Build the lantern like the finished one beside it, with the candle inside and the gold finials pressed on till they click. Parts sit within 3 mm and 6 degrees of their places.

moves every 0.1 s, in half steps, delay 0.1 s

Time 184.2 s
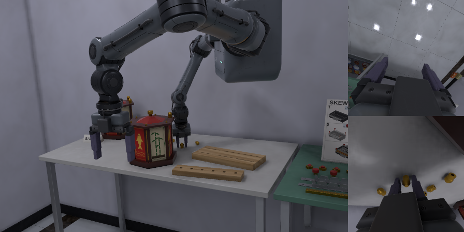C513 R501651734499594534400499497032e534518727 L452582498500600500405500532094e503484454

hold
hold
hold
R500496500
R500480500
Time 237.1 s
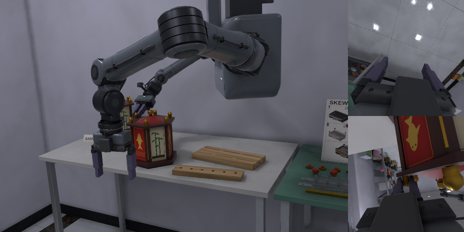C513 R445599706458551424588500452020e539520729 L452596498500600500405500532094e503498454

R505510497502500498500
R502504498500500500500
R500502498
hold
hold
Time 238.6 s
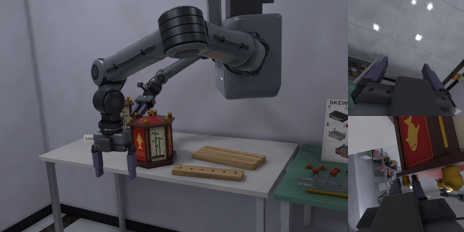C513 R445597706458550424588500452032e540519729 L452596497500600500405500532094e504498454

R521456507528494486500
R539466512546492477500
R556482517559488468500
R565494522566486467500
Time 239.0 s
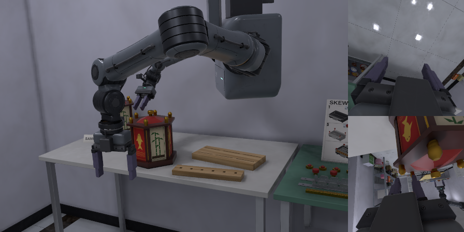C513 R451589708469573439590501455032e544513729 L452596498500600500405500532094e503498454

R565498524568486468500
R553500522556488474500
R530502513532492487500
R513504506515496492500
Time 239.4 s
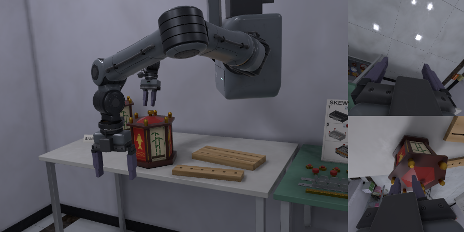C513 R463588713490596475593501464032e543512729 L452596497500600500405500532094e503498454

R509504505511498494500
R508504503511498496500
R510504503511498496500
R510504503511498496500e498496500
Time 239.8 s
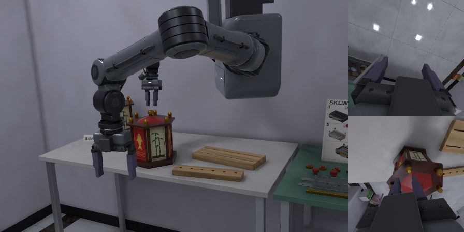C513 R465589714494599484594500466032e541514729 L452596498500600500405500532094e503498454

R508504503510498498500e498490498
R509504505511498496500e496488499 Le500498500
R509502505511498496500e494486497
R510506503511498496500e490488497
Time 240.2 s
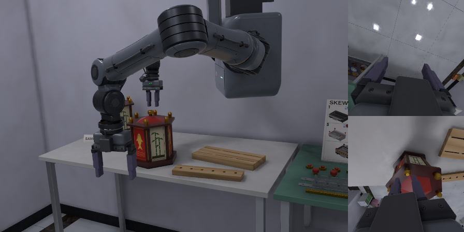C513 R467590715497600492594500467032e540511729 L452596498500600500405500532094e503498454

R508514503513496496500e490496499
R506514503510498498500e492500499
hold
R500500500500500500500
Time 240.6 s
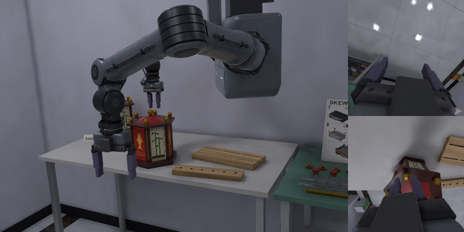C513 R469592715500600500595500469032e539510729 L452596497500600500405500532094e503498454

hold
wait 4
R500502500500500500469
hold
hold
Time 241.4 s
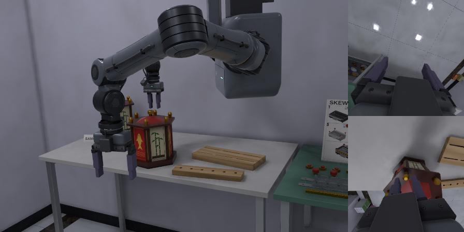C513 R469592715500600500595500469032e539511729 L452596498500600500405500532094e503498454

hold
hold
hold
hold
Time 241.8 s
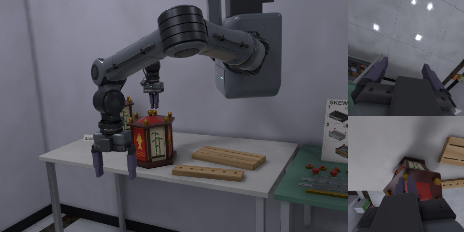C513 R469592715500600500595500469000e539511729 L452596498500600500405500532094e503498454

hold
R500502500
R500510500
R500514500500500498500
R500514500
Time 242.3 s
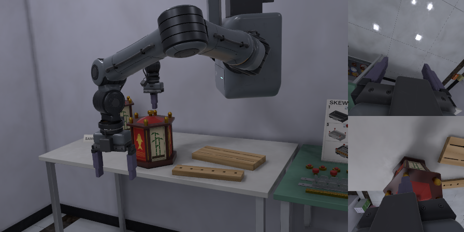C513 R469594716500600500595500469000e538513729 L452596498500600500405500532094e503498454

R500510498e498502500
Re500494500
hold
hold
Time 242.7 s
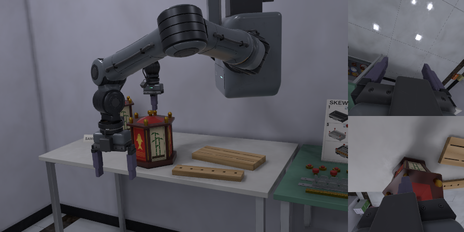C513 R469595716500600500595500469000e538513729 L452596498500600500405500532094e503498454

hold
R502512498
R505518497500500498500
R509522495
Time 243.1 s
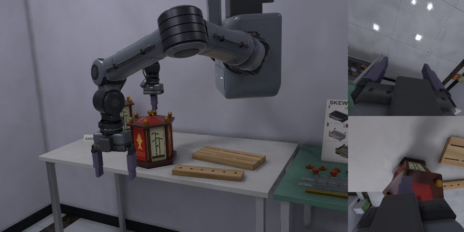C513 R469595716500600500595500469000e538513729 L452596498500600500405500532094e503498454

R509524493498500498500
hold
hold
hold
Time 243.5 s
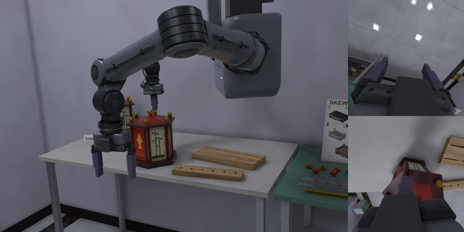C513 R469595716500600500595500469000e538513729 L452596498500600500405500532094e503498454

R505510497500500498500
R500494498500500500500e500488500
R498478498e500460498
R494466499502498500500e495452495
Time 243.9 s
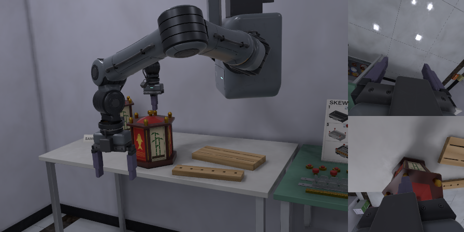C513 R469593715501600500595499469000e538509729 L452596497500600500405500532094e503498454

R482472495500494500500e483460493
R475484492500488500500
R469490489500486500500
R466490487500486500500e461440480
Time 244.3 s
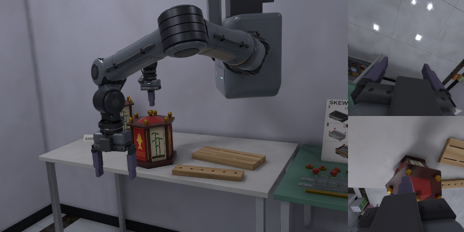C513 R464588714501600501597499476000e532499726 L452596498500600500405500532094e503498454

R446494482500478502500e439424464
R427502475498470502500e418432455
R429514473498470500500
R443522477500476502500
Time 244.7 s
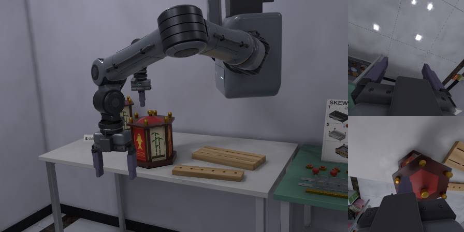C513 R450589709501600500600499496000e516486717 L452596498500600500405500532094e503497454

R468524487500484502500
R487520494
R496518499500498500500
R498516500
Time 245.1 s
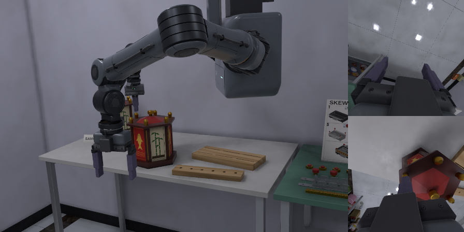C513 R446594707500600500600500503000e510486714 L452596498500600500405500532094e503497454

R500510500
hold
hold
R506510501
R508516501
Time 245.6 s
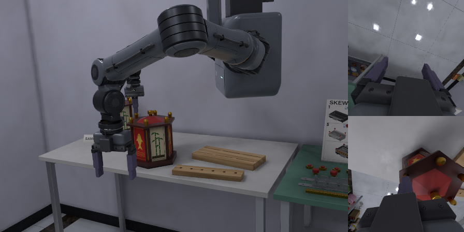C513 R445595707500600500600500503000e509487714 L452596498500600500405500532094e503497454

R510520501500500498500
R512524502
R512526500
hold
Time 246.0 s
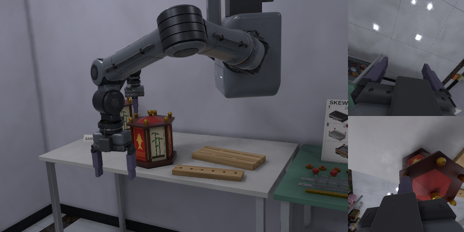C513 R445595707500600500600500504000e510487715 L452596498500600500405500532094e503497454

hold
R514528500499502496500
R516532498
R516534498
R516536498
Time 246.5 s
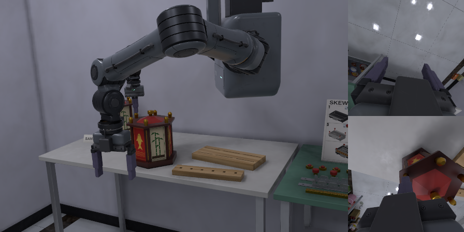C513 R445595707500600499600500503000e510487715 L452596498500600500405500532094e503497454

hold
R519536497
hold
hold
hold
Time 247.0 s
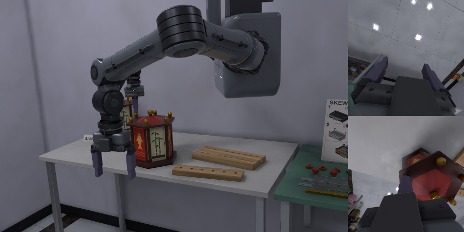C513 R445595707500600499600500503000e510487715 L452596498500600500405500532094e503497454

R518540499
R521544497
R521546497501500494500
R523548497
hold
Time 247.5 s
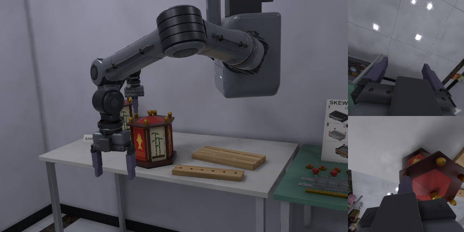C513 R445595707500600500600500503000e509487714 L451596498500600500405500532094e503497454

hold
hold
R512522498500500498500
R505498497500500500500
R501480496500502502500
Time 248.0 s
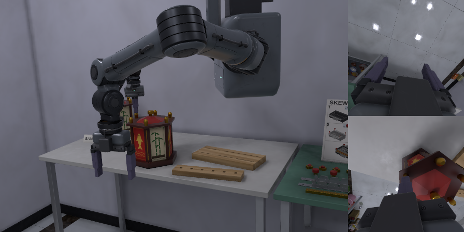C513 R446595707500600500600500504000e510486714 L452596498500600500405500532094e503498454

R501462492500504502500
R514462464500510500500e518490505
R527474429500518498500
R534488410500522498500
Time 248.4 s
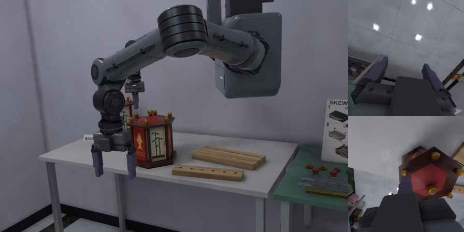C513 R448588701500600500600500498000e513484715 L452596498500600500405500532094e503498454

R534498406500522500500
R537504404500522500500
R536510406500522500500
R533516416498520500500
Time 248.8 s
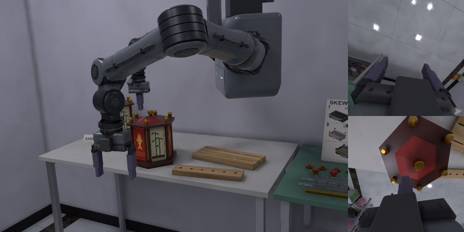C513 R456587680500600500598500481000e511482713 L452596498500600500405500532094e503498454

R527522429498518500500e472506488
R517524456500512500500
R507524479498506500500
R501522492
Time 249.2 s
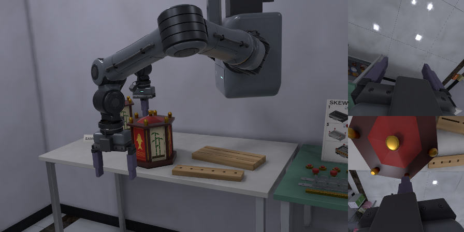C513 R461592667500600500595500470000e506483710 L452596497500600500405500532094e503497454

R500518500
R500510502500500500500 L500500500
hold
hold
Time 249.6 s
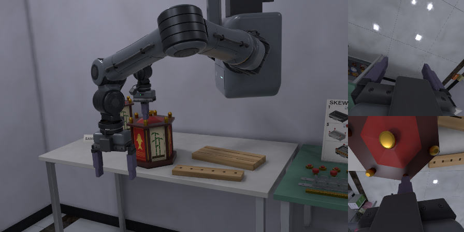C513 R461595666500600500595500469000e505484710 L452596498500600500405500532094e503497454

R504510501
R506514501500500498500
R508518501
R508520501
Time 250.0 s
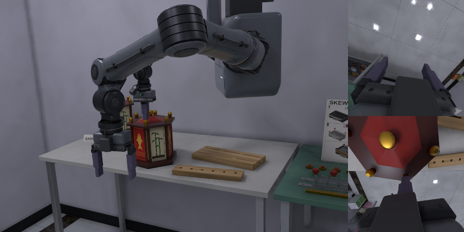C513 R461595666500600500595500469000e505484710 L452596498500600500405500532094e503497454

hold
R508520501
hold
hold
R504506501500500498540
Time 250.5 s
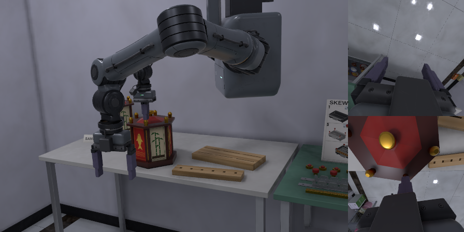C513 R461595666500600500595500469000e505484710 L452596498500600500405500532094e503497454

R500494500500500500540
R498476500500500500540
R498458500500500500540
R500440500500500500540
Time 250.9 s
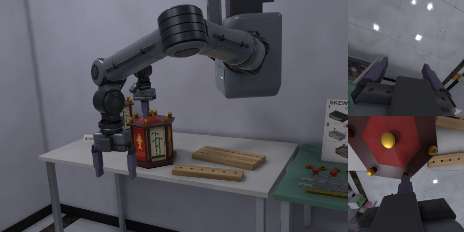C513 R461590666500600499595500469014e507482711 L452596498500600500405500532094e503497454

R500424500500500500540
R500420502502500500532e530474502
R500428500
R500450500
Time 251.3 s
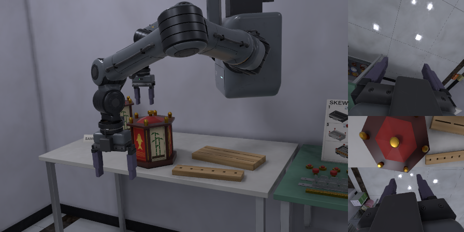C513 R461573666499600500595501469060e514476711 L452596498500600500405500532094e503497454

R500470500
R500486500
hold
hold
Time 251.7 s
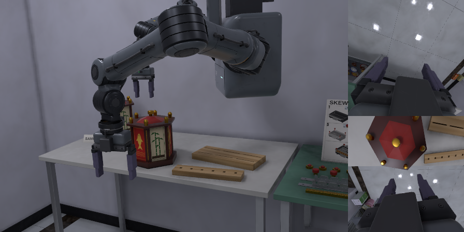C513 R461569666500600500595500469060e515474711 L452596498500600500405500532094e503497454

hold
hold
hold
hold
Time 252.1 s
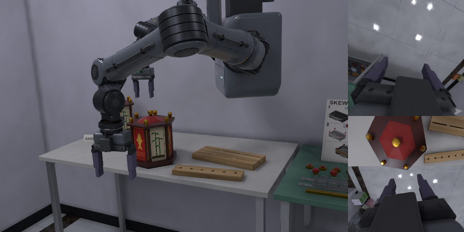C513 R461569666500600500595500469060e515474711 L452596498500600500405500532094e503497454

hold
hold
hold
hold
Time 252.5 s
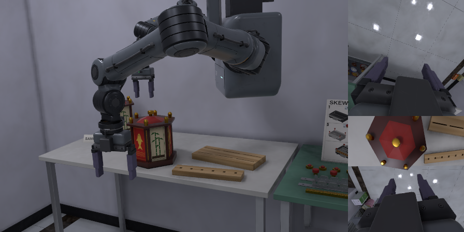C513 R461569666500600500595500469060e515474711 L452596498500600500405500532094e503497454

done
